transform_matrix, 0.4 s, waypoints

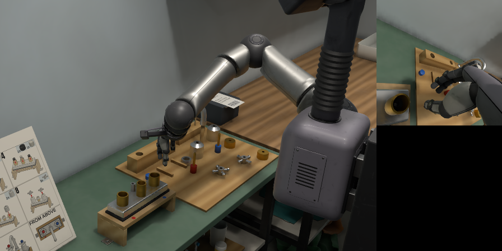R 466 -51 147, 0 0 -100, 65 -76 0, 22, tips 13 22 105, 21 56 106, 6 57 106, -8 34 54. Base. Camera -210 1127 928, 41 -79 -45, -87 -49 7
matrix: 0.761 0.648 0.003 0.466 0.648 -0.761 0.003 -0.051 0.004 0.000 -1.000 0.147; gripper: 0.022; thumb: 0.013 0.022 0.105; index: 0.021 0.056 0.106; middle: 0.006 0.057 0.106; ring: -0.008 0.034 0.054
base: 0.000 0.000 0.000

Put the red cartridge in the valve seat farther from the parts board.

matrix: 0.828 0.561 0.001 0.469 0.561 -0.828 0.004 -0.224 0.003 -0.003 -1.000 0.103; gripper: 0.031; thumb: 0.012 0.017 0.104; index: 0.020 0.061 0.105; middle: 0.005 0.061 0.105; ring: -0.008 0.034 0.056
